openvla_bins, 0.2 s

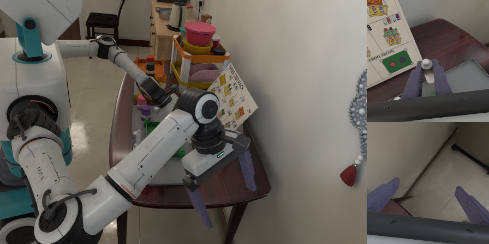R 106 184 659, 30 83 47, -78 50 -38, 128. L 43 38 1191, 67 68 29, -22 55 -80, 21. Base. Camera 1626, 12 -81 -58

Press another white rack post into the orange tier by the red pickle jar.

128 128 128 128 128 128 255 122 98 147 129 117 120 19 128 128 128
